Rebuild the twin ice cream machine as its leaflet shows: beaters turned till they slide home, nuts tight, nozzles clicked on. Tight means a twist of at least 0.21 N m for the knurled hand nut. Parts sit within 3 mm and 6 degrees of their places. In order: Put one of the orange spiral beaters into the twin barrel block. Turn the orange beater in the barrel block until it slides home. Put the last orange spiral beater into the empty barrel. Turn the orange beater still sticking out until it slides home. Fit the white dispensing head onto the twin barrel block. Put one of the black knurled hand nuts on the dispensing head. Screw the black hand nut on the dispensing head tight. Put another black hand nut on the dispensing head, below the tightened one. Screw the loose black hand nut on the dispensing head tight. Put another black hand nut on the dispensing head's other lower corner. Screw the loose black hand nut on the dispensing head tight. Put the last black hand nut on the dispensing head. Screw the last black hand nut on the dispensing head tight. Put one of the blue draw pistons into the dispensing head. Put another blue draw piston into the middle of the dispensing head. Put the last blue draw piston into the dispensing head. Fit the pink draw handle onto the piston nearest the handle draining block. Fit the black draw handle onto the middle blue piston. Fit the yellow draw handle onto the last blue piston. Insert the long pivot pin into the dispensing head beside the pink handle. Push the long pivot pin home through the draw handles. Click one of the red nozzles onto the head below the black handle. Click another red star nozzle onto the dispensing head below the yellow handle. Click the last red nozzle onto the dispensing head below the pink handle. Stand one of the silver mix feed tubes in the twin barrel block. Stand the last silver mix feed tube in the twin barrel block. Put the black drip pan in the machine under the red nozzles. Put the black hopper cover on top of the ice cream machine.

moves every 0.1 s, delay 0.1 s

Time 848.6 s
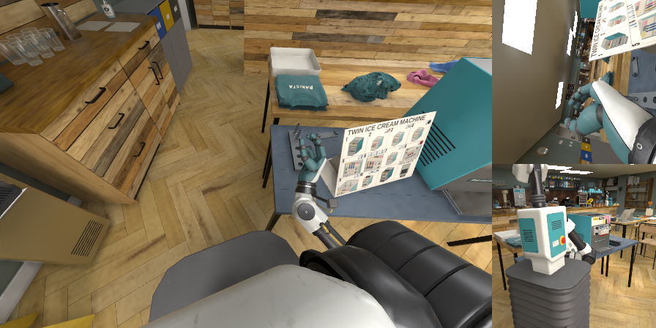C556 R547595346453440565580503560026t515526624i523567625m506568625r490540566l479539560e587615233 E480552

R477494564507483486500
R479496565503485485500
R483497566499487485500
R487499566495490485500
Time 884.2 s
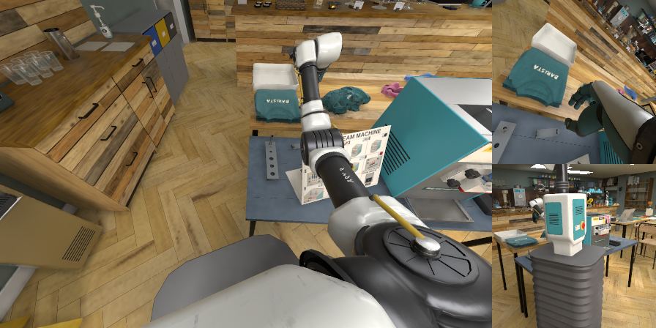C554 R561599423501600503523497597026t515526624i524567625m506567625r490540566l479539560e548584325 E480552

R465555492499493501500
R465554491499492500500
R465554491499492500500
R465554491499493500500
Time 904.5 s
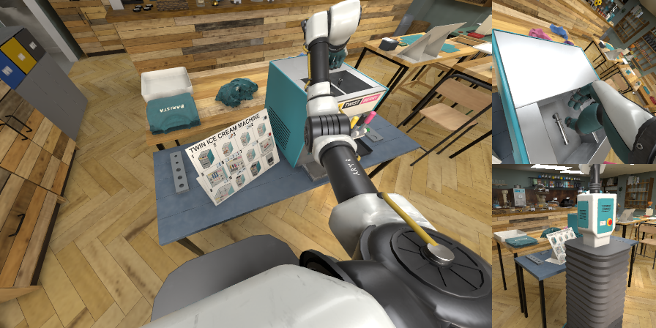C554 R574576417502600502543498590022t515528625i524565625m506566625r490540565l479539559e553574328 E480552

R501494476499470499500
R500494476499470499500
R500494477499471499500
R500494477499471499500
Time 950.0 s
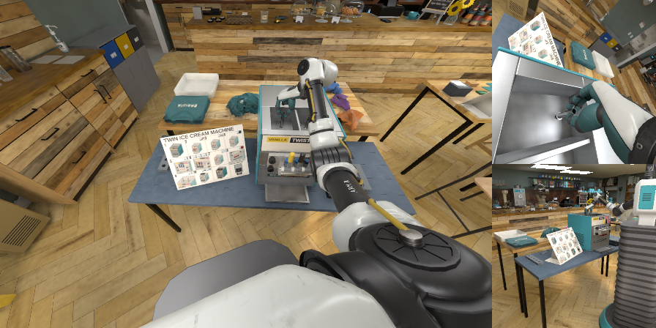C552 R540609409503600506416500554005t516535624i524556625m506554625r490543556l478542551e556590321 E480552

R500501499
R499501499
R499501498
R499501498
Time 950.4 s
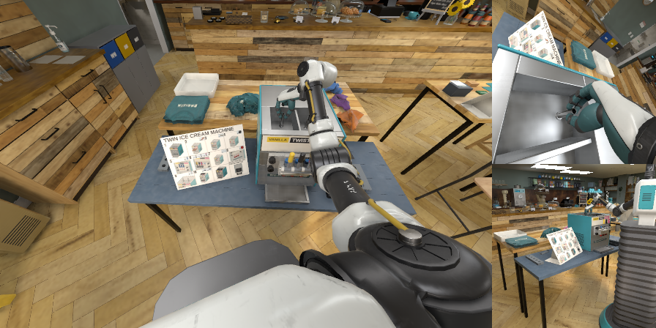C552 R540610409503600506416500554005t516535624i524556625m506554625r490543556l478542551e556590321 E480552

R499501498
R499501498
R499501498
R499498498
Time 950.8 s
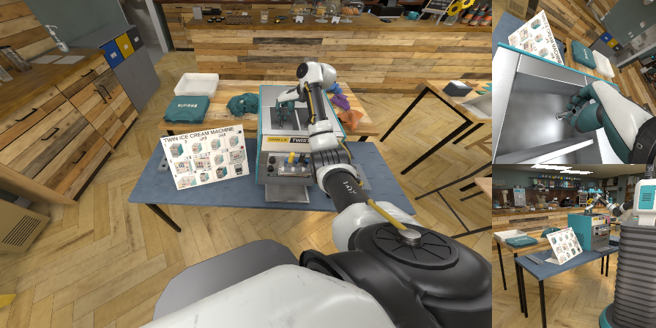C552 R540611409503600506416500554005t516535624i524556625m506554625r490543556l478542551e556591321 E480552

hold
hold
R500498499
hold
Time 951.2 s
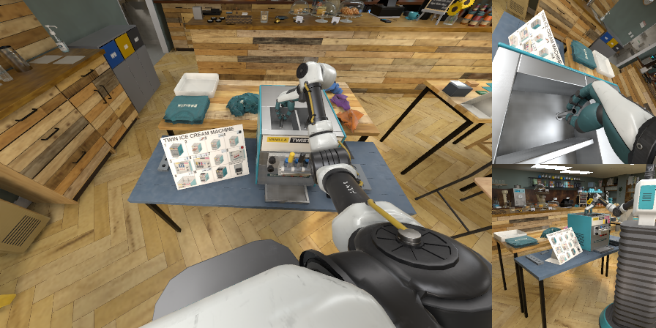C552 R540611409503600506416500554005t516535624i524556625m506554625r490543556l478542551e556591321 E480552

Rt499513497i499497499m499490495
hold
hold
hold
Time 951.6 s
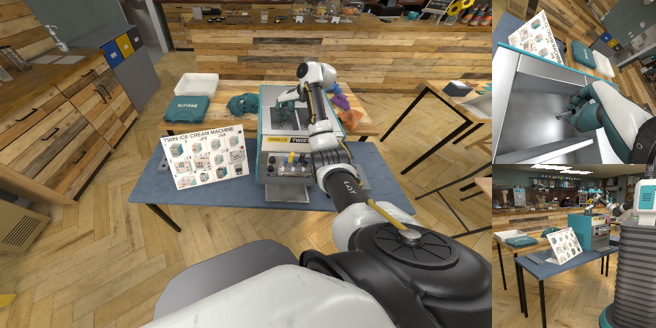C552 R540611409503600506416500554005t516535625i524556625m506554625r490543556l478542551e556590321 E480552

hold
Rt499509497i499498499m499493496
R499499498t500503499i500499500m500498499
Rt500499500i500501500m500501500
Rt500497500i500503500m501504500
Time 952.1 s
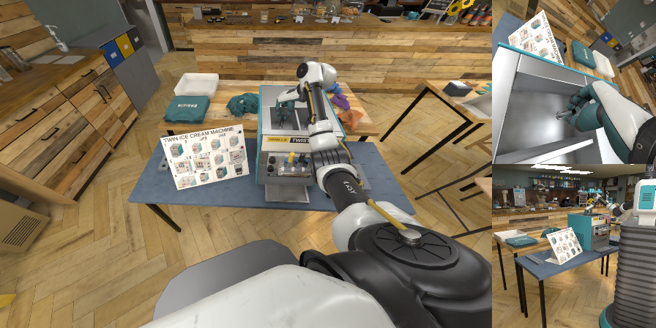C552 R540611409503600506416500554007t516534625i524557625m506555625r490543556l478542551e556591321 E480552

R499498499t500495500i500506500m500507500
R499496498t499490500i501511500m500513500r500500503l500499501
R499491498t499493499i500508500m500510500r500499504l501498505
R500485497t499497499m500505500r500497507l500498504
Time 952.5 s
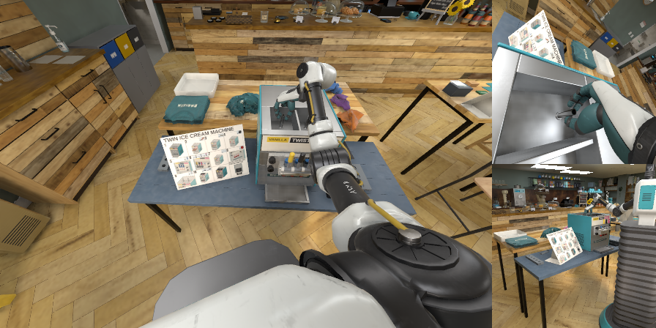C552 R540610408503600505416500554026t515526625i525567625m506567625r490543558l478541552e556590321 E480552

R501475495500499501500r500498504l501498506
R505467491500496502500t500501500r500500502
R518463480500490504500r500500502l501500504
R529464470499485506500l500500502
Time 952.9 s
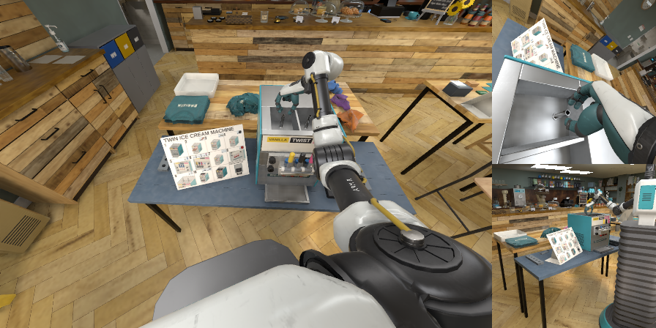C552 R543599405500600506413498549026t515526624i524568625m506568625r490541563l479539558e561586322 E480552

R531471469499484506500r500500502
R524479475500487505500r500500502
R512488486500493503500
R503494494r500499501
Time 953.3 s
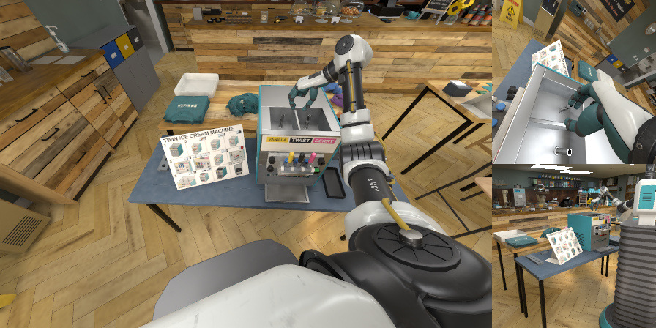C552 R552591396493600505406492533026t515526624i524568625m506568625r490541565l478539559e574582319 E480552

R498498498499499501500
hold
hold
B499499500
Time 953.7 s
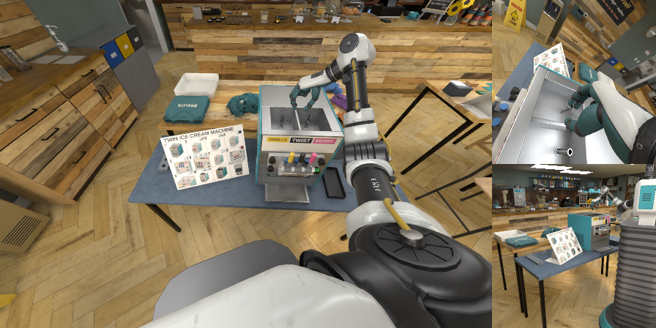C552 R552591396492600504406491533026t515526624i524568625m506568625r490540566l478539559e575581319 E480552

B498495500
B496490500
B493485500
B490480500
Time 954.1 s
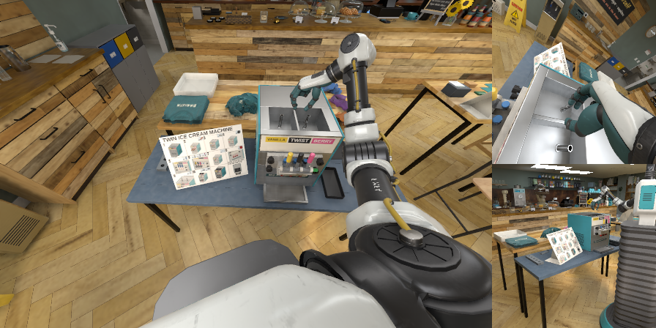C552 R553591396492600504406491533026t515526624i524568625m506568625r490540566l478539559e576581318 E480552

B488475499
B486471499
B484468500
B483465500
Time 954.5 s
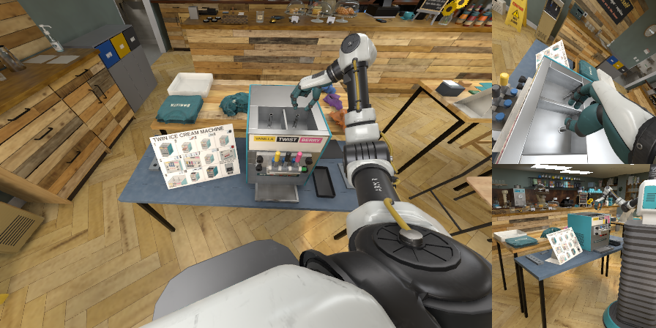C552 R553591396492600504406491533026t515526624i524568625m506568625r490540566l478539559e575581319 E480552

B482463499
B482462499
B481461500
B481461500
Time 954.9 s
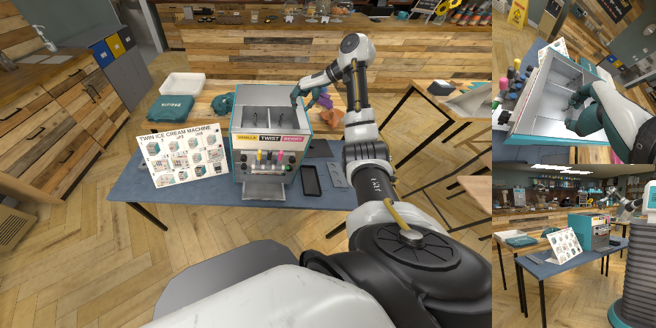C552 R553591396492600504406491533026t515526624i524568625m506568625r490540566l478539559e575581319 E480552

B481462499
B483464499
B483465499
B485469500
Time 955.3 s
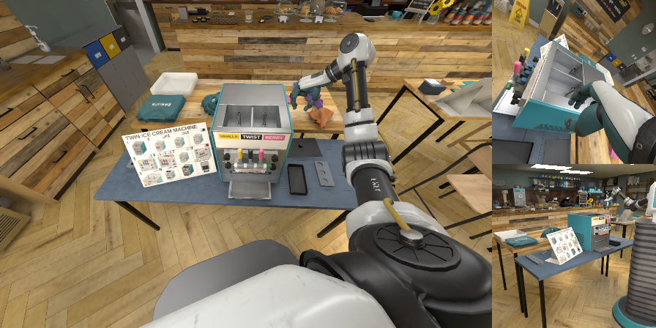C552 R552591396492600504406491533026t515526624i524568625m506568625r490540566l478539559e574582319 E480552

B487472500
B489476500
R498498499 B491481499
B493486500
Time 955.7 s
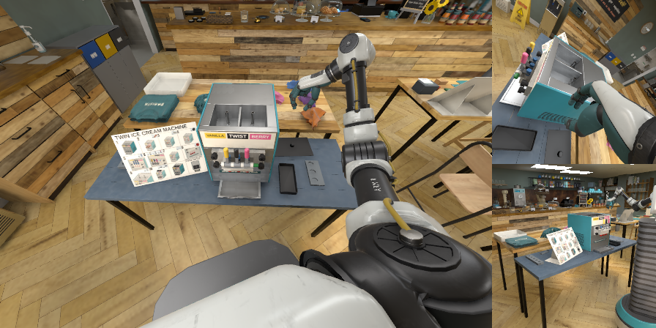C552 R552591396492600504406491533026t515526624i524568625m506568625r490540566l478539559e573582319 E480552

B495491500
hold
hold
hold
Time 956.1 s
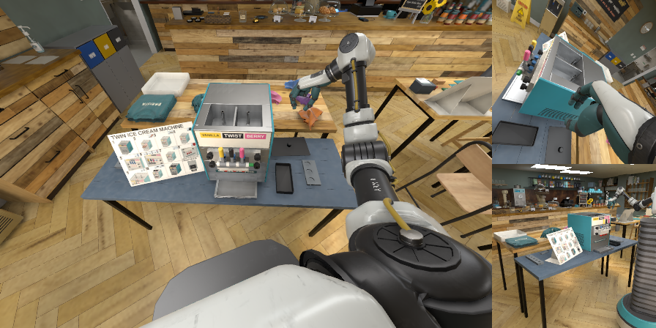C552 R552591396492600504406491533026t515526624i524568625m506568625r490540566l478539559e574582319 E480552

hold
hold
hold
hold
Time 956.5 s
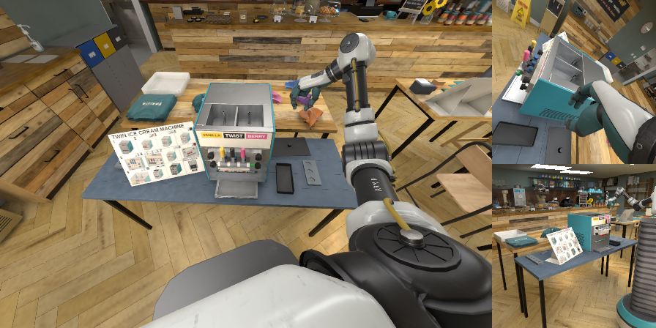C552 R552591396492600504406491533026t515526624i524568625m506568625r490540566l478539559e575581319 E480552

hold
hold
hold
R499501498e501502500
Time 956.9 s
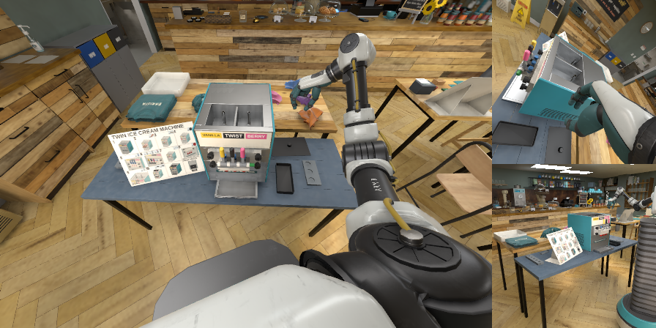C552 R552591396492600504406491533026t515526624i524568625m506568625r490540566l478539559e575581319 E480552

R500507498e501508500
R500515498e501515500
R500521499e501521500
R499525499e502524500
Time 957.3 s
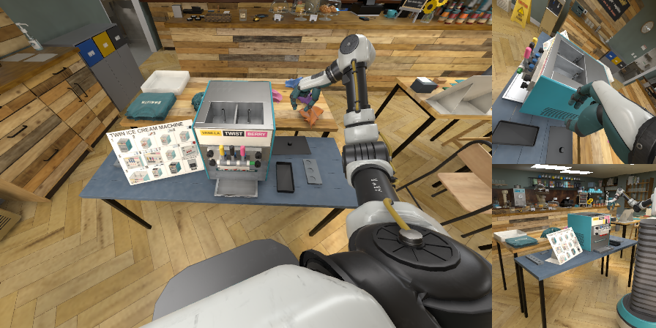C552 R553592396492600504406491533026t515526624i524568625m506568625r490540566l478539559e575582318 E480552

R499525499e502525500
R499522498e502524500
R499519498e502523501
R499521498e502523501
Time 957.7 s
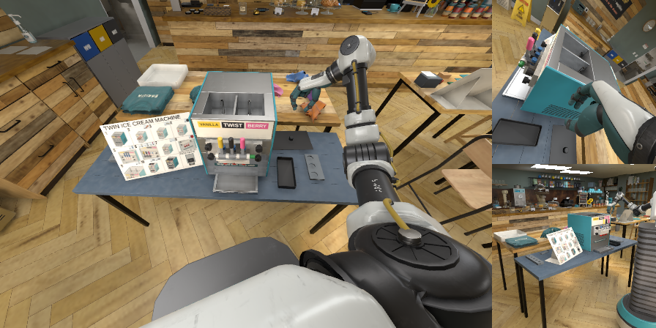C553 R553593394492600504406491533026t515526624i524568625m506568625r490540566l478539559e576582317 E480552

R499521498500500500500e502523501
R499521499e503523501
R499520499e503522501
R499518499e503521501
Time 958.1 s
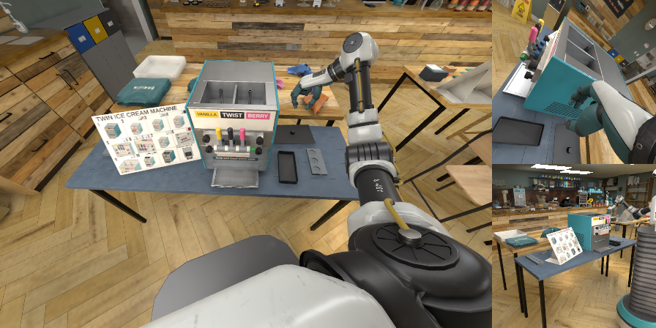C554 R554592393492600504406491533026t515526624i524568625m506568625r490540566l478539559e578582315 E480552

R500518498e504521501
R500520498e504523501
R500520498e505524501
R499516498e504522502
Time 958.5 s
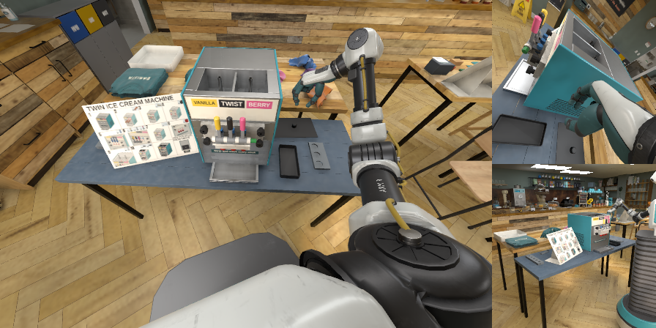C555 R555591390492600504406492533026t515526624i524568625m506568625r490540566l478539559e580582313 E480552

R499509498e504516502
hold
hold
hold
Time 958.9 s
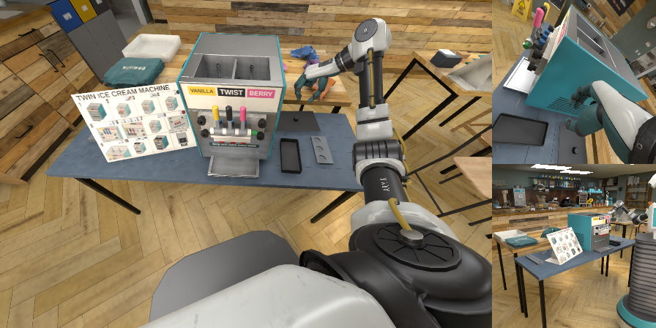C556 R556588388492600504406491533026t515526624i524568625m506568625r490540566l478539559e582581312 E480552

hold
hold
hold
R502511496500498501500t500498500i499502500m500502500
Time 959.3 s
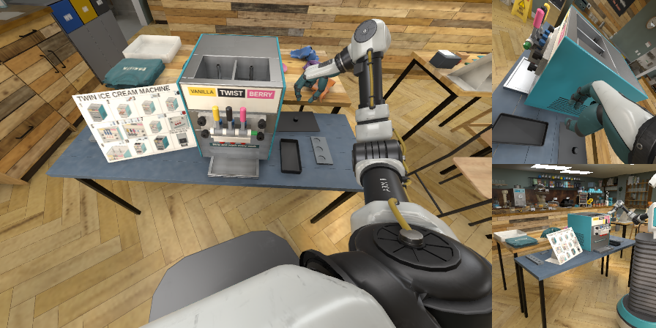C556 R556589388492600504406491533026t515526624i524568625m506568625r490540566l478539559e582581312 E480552

R505525492500496501500
R510543488500494502500i500501500
R513554485501493503500
R515561484500492503500
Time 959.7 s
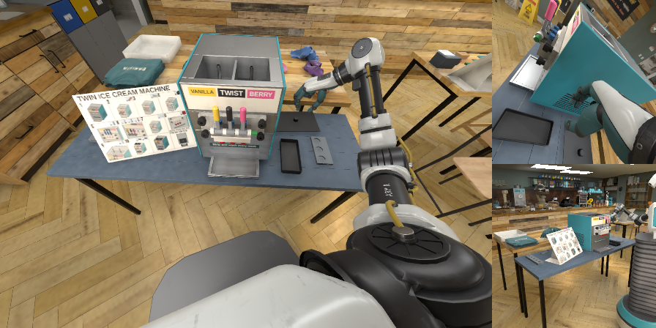C556 R559604385489599504404489526030t515524624i524569625m506569625r490540566l478539559e588585305 E480552

R515561484500492503500
R513561484500492503500
R513559484501492503500
R511550486500493503500
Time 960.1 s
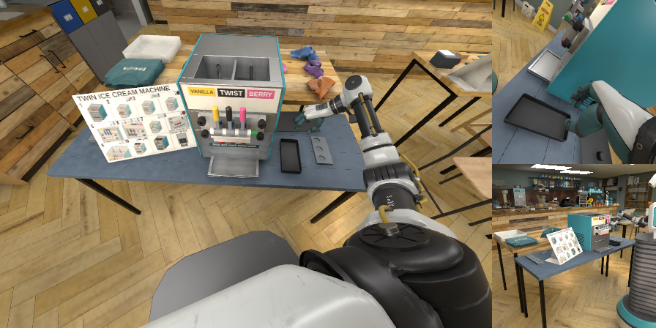C556 R565629379485599502402485515030t515524624i524569625m506569625r490540566l478539559e591591298 E480552

R508535489500495502500
R504518493500497501500
hold
hold
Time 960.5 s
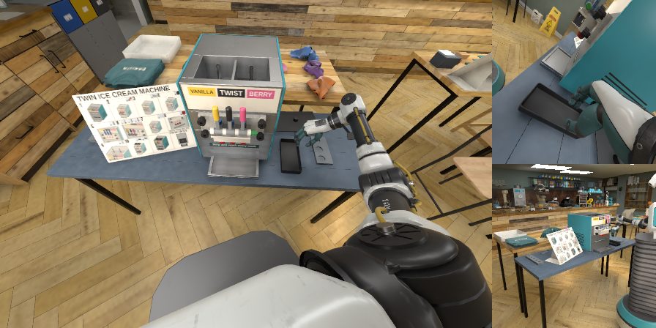C556 R567639376482598502402482510030t515524624i524569625m506569625r490540566l478539559e589593297 E480552

R499498499
hold
hold
hold
R500505498
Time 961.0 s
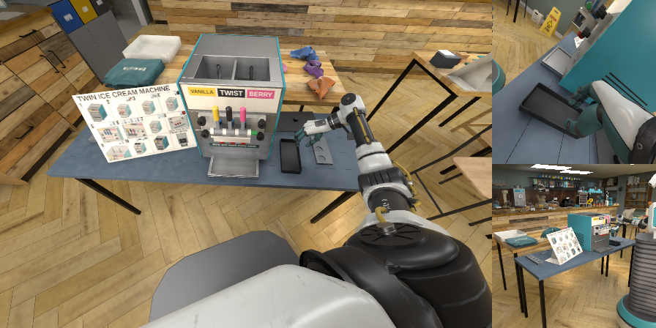C556 R567639376482598502402482510030t515524624i524569625m506569625r490540566l478539559e589593298 E480552

R501512497500499500500
R502522497500498500500
R502527497
R501527497500499499500
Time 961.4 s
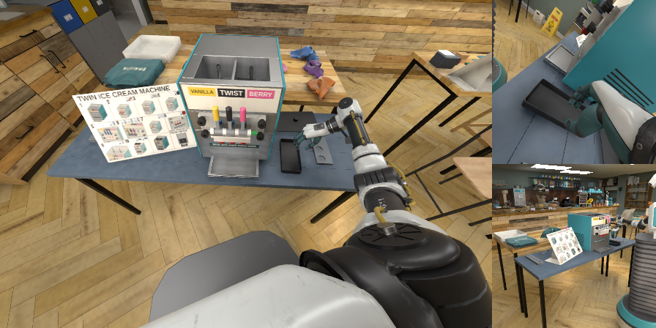C556 R568647376482598501402482508030t515524624i524569625m506569625r490540566l478539559e586595299 E480552

R501522497500499499500
R500518497
R500515498
R500512498
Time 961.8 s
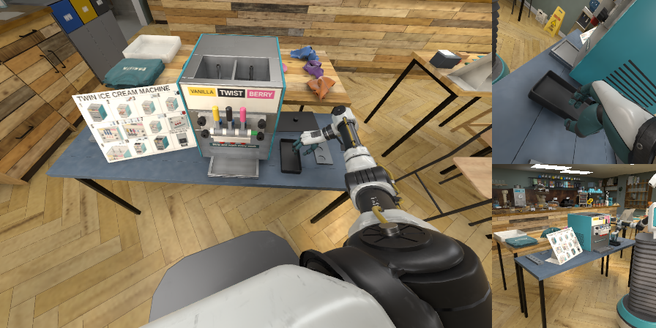C556 R568656375483598501402483507030t515524624i524569625m506569625r490540566l478539559e581597301 E480552

R500508499
hold
hold
R499498498
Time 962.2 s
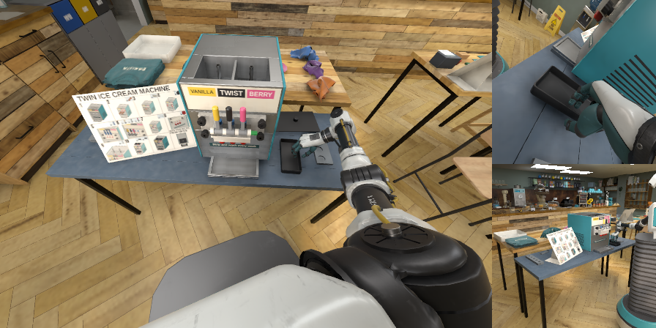C556 R568659375483599501402483507030t515524624i524569625m506569625r490540566l478539559e580597302 E480552

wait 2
Rt500504500i500495500m500496500
hold
Rt500504500i500495500m500496500
Rt500504500i500495500m500496500
